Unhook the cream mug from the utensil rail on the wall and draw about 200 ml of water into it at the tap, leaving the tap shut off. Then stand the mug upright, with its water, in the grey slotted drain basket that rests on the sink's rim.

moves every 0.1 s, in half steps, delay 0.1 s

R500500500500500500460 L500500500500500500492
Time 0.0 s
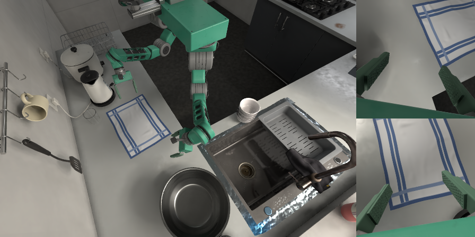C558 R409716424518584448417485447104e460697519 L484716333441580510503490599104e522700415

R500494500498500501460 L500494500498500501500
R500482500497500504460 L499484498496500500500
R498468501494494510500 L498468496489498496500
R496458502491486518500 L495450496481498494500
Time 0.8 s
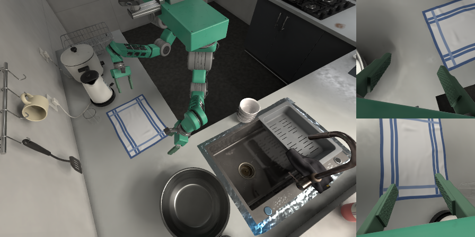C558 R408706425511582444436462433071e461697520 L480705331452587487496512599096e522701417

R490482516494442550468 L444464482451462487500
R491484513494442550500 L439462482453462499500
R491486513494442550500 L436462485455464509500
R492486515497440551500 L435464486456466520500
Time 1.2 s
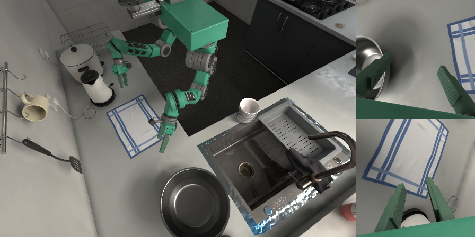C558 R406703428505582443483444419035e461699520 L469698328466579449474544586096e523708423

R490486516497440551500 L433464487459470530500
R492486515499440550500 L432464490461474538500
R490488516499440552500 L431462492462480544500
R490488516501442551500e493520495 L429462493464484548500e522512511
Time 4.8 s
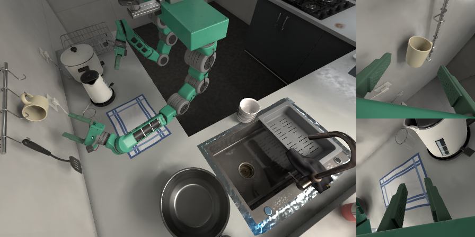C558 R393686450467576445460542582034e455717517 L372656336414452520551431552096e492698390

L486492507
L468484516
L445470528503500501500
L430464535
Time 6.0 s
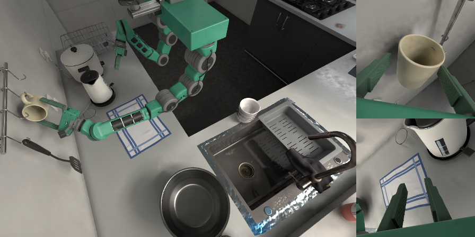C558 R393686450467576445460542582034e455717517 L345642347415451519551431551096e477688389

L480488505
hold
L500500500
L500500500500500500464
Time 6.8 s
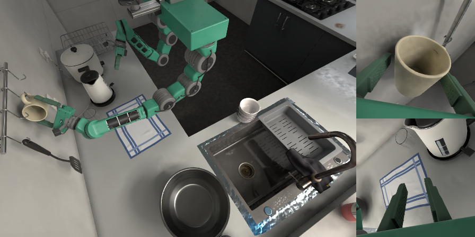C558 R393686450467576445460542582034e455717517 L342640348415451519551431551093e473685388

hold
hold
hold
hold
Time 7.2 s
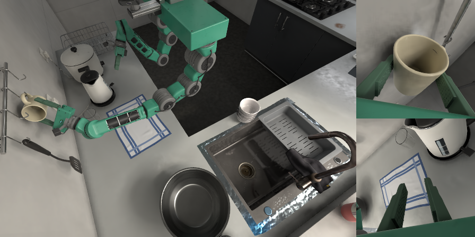C558 R393686450467576445460542582034e455717517 L342639348415451519551431551077e473685388

hold
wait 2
L500496500
L500490500
L500482500
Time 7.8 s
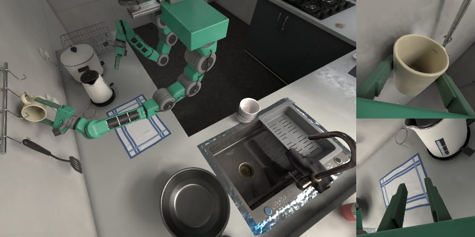C558 R393686450467576445460542582034e455717517 L342639348415451519551431551077e473685388

L502474499
L502474499
L503478501
L505486504
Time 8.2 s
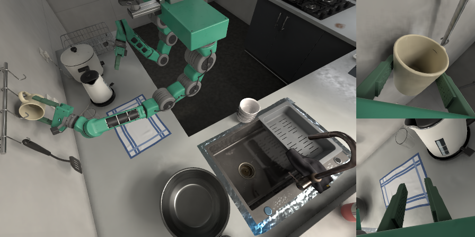C558 R393686450467576445460542582034e455717517 L342636348415451519551431551077e473684388

L508490507
L516496510
L524498512
L539498520501500502500
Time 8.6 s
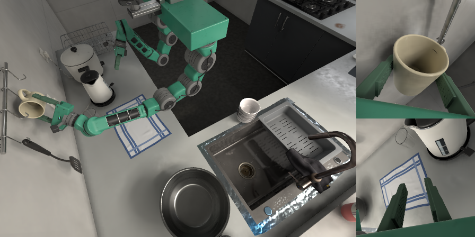C558 R393686450467576445460542582034e455717517 L344634349415451519551431551077e475685389

L553500529
L569510539494500496500
L577526546485500492500
R500500500 L575546547474498484500
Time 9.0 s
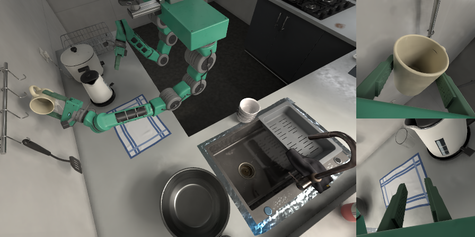C558 R393686450467576445460542582034e455717517 L354635355414452519550431552077e483691394

L567564544466496477500
L564574542460494473500
L565576539460494473500
Re500502500 L566576541459494472500e567508544
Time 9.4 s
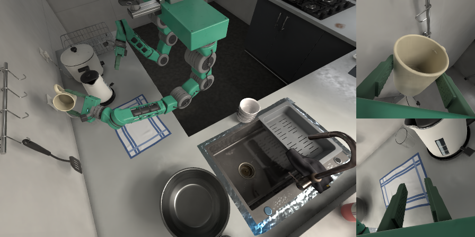C558 R393686450467576445460542582034e455717517 L368646363408470524538437567077e497697402

L566578538459496472500
L566578538459496472500
L566580536459496472500
L567578535459494472500
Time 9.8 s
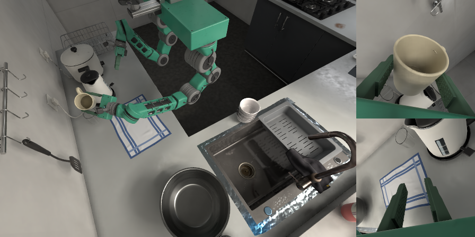C558 R393686450467576445460542581034e455717517 L381662371403496525524452584077e510699411

L569578534459494472500
L569578534459496472500
L568574533460496473500
L565570530462496474500e562506547
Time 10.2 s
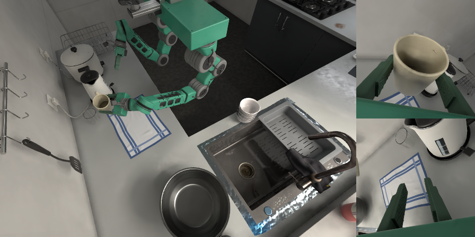C558 R393686450467576445460542582034e455717516 L395677378404521518513474596077e523700422

Re503498501 L558564526466496477500e556516539
L545552522473498482500e540518527
L532534515480498488500e529514517
L515518508e513510507
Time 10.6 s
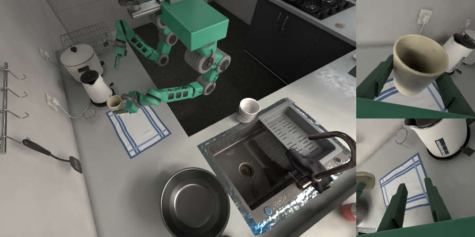C558 R393686450467576445460542582034e455716517 L406689383408539508507496600077e534702430

Re504496503 L505506502496500497500e503504501
Le499500498
hold
hold
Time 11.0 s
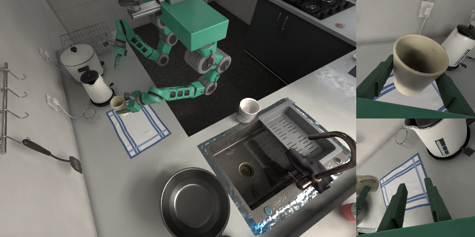C558 R393686450467577445460542582034e456716517 L408692384410542506507500600077e536703431

hold
hold
B500501503
B501502509
B501504516
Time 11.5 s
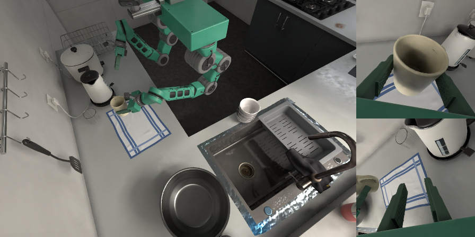C558 R393686450467576445460542581034e456716517 L409692384410542506507500600077e536703431

B501506522
B502507528
B503508534
B503510540
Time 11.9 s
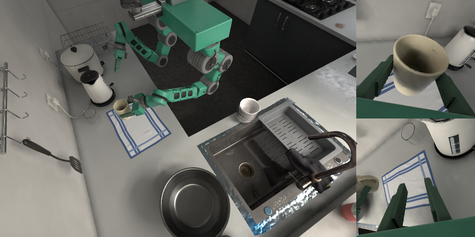C558 R396686441471576443455542579034e453716512 L415692376409542500500500600077e539703431

B503512546
B503513551
B503514557
B503516561
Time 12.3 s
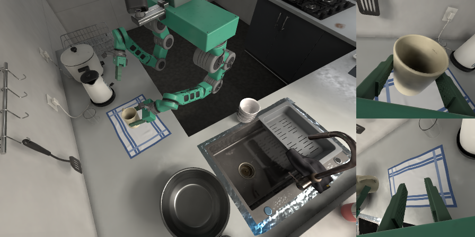C558 R402686423479577439444542572034e450716501 L430692362410542488487500599077e546703433

B503517565
B504517569
B504518573
B504519576
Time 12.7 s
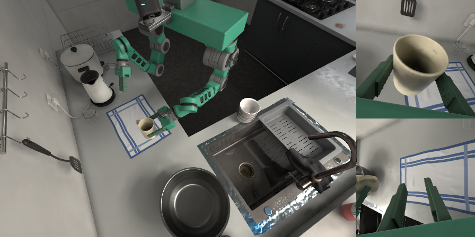C558 R416686400491577436431542560034e447716485 L456692345414542471468500595077e555703437

B504521579
B505521580
B505521582
B504521584
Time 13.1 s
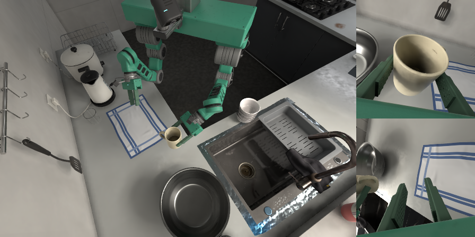C558 R438686375506577436419542542034e449716465 L490692331424542451446500584077e564703444

B504521585
B504522586
B505522585
B505522584
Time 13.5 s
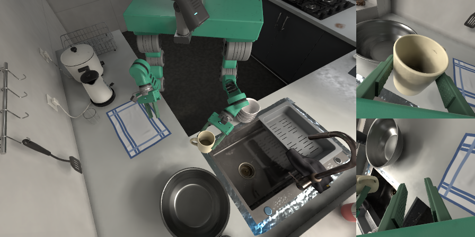C558 R468686355522577440411541520034e455716445 L529692326438542434427500568077e573703454

B504521583
B504520581
B504520579
B504520576
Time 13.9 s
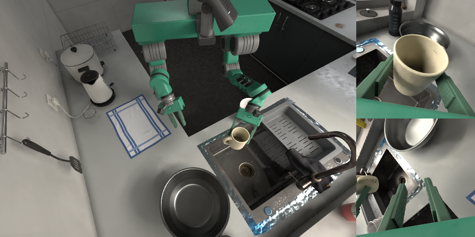C558 R502686344537577447409541497034e466716428 L568692330457542420412500547077e578703466

B504519574
B504518571
B504516565
B504515561
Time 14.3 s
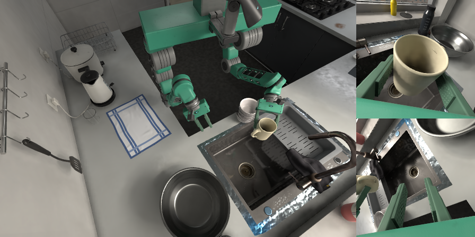C558 R533686341548577457412542477034e480716415 L601692343476542413404500527077e580703477

B503514557
B503513552
B503512547
B502511540
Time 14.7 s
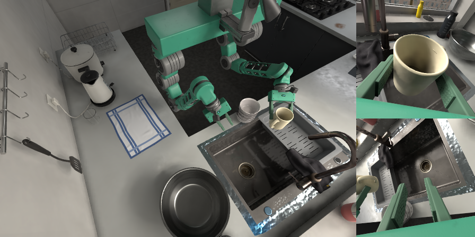C558 R557686343554577466417542462034e492716407 L624692357492542410400500509077e580703486

B502509535
B502507529
B502505523
B501504516
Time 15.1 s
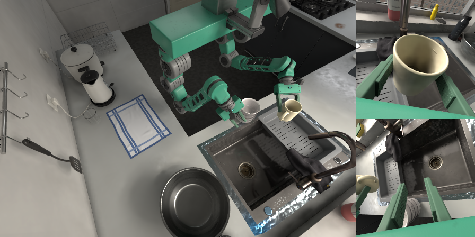C558 R572686347558577472422542453034e500716404 L637692368501542409400500498077e579703491

B501503509
hold
hold
hold
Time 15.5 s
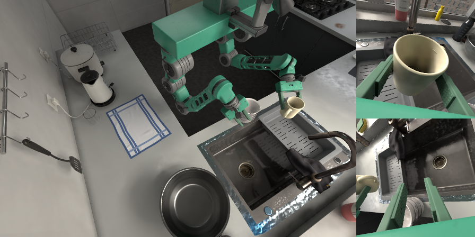C558 R577686349559576474424542450034e503716403 L641692372504542410400500495077e579703493

hold
hold
R513508486 L503508492
R530518471e506502490 L506520481e511514490
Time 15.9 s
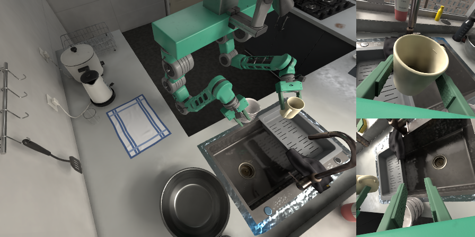C558 R576686349559576474424542451034e503716403 L640692372504542410400500495077e579703493

R552532451499502503500e529506474 L510538466e509512491
R565542438500502504500e523504479 L511546456e521518480
R576548430500502504500 L514558448500502500500e524518477
R581548425497502504500 L516558443
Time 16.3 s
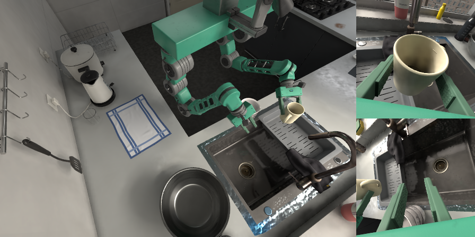C558 R585692341557577473423541451034e507717399 L642699366504542410400500495077e582706490

R584550422497504504500 L517560440
R582550423497504504500 L517548440
R582552423 L516538443
R582552423499502503500 L515526445
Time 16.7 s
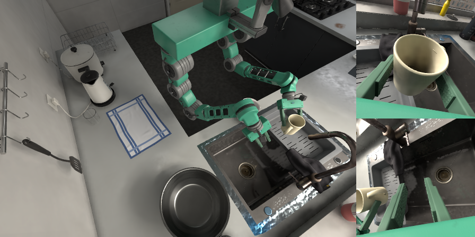C558 R601702326554579472420538453034e516715391 L645710354503542409400500496077e588708484

R580550423499504503500 L517512444
R581550425497504504500 L515506441
R574550433 L517502440
R563548443498502501500 L516500443
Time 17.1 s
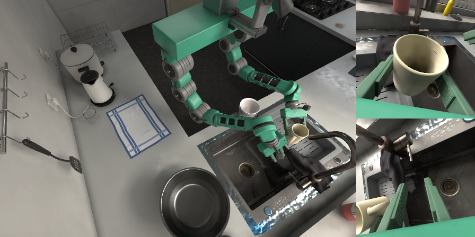C558 R617712311551581471419535454034e525711383 L648714343504542409400500496077e593709476

R548548458 L512500453
R540546468 L511500468
R534548478 L505500484
R533548481 L502498495
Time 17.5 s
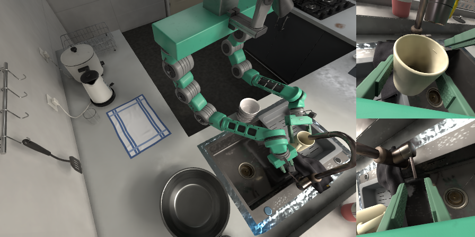C558 R628721301550581470418534454034e531707378 L651714333504542410400500496077e598708468

R529544483
R524538486
R514522493
hold
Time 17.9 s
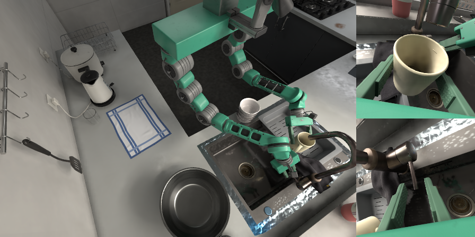C558 R634730298551581470418534454034e534706377 L651714332504542410400500496077e599708467

hold
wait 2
R499500498500500500466
hold
hold
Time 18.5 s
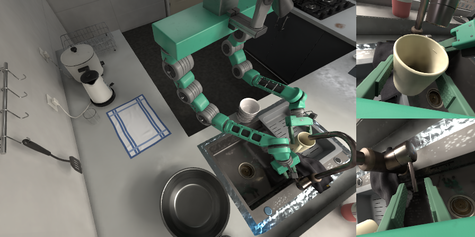C558 R634731298551581470418535454034e534706377 L651714332504542410400500496077e599708467

hold
hold
hold
R500500500
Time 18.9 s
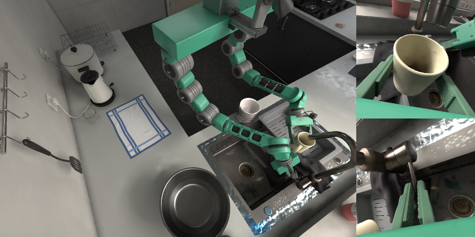C558 R634731298551581470418535454009e534706377 L651714332504542410400500496077e599708467

hold
hold
hold
hold
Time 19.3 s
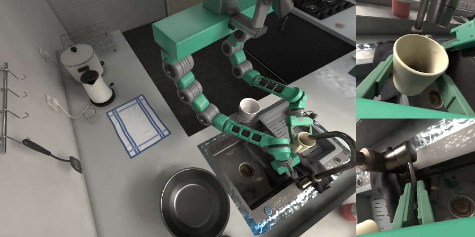C558 R634731298551581470418535454008e534706377 L651714332504542409400500496077e599708467

hold
R497500499500490500500
R494500496500480500500
R490500494500472500500
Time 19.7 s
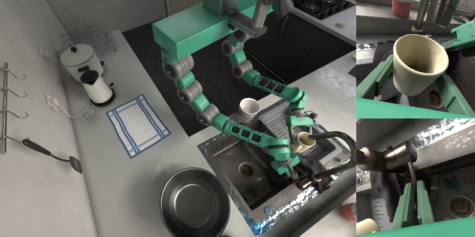C558 R634731298552581472420535451008e534705377 L651714332504542410400500496077e599708467

R490500494500472500500
R492500493498476501500
R493500495498484501500
R495500496500492500500
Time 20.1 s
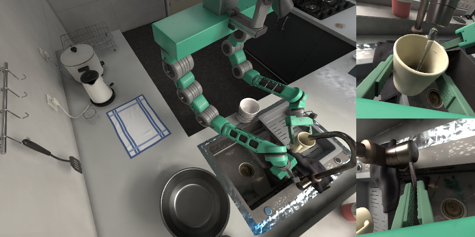C558 R633731297556581482430535437008e533704373 L651714332504542410400500496077e599708467

hold
hold
hold
hold
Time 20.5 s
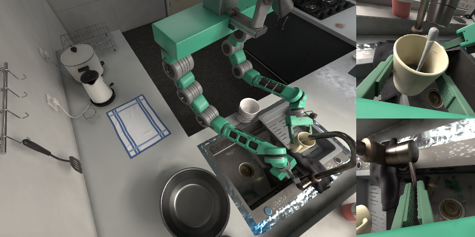C558 R632731297557581483432535436008e532704373 L651714333504542410400500496077e599708467

hold
hold
hold
hold
